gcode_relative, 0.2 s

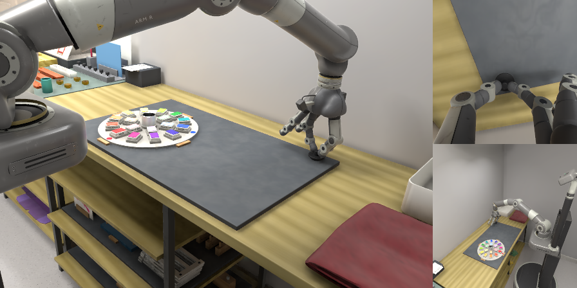R 742 -279 47, 0 1 -100, 36 93 1, 11, tips 0 -19 176, 30 117 163, 0 15 177, -30 118 163. Base. Camera -212 -668 492, 72 56 -41, 63 -77 4

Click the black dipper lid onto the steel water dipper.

G91 G1 X-0.3 Y1.0 Z19.7 A0.0 B0.0 C0.0 S0.0
M100 (thumb) 0.0 1.1 -0.2
M100 (index) 0.0 -3.3 1.7
M100 (middle) 0.0 -1.9 -0.5
M100 (ring) 0.0 -2.5 1.9
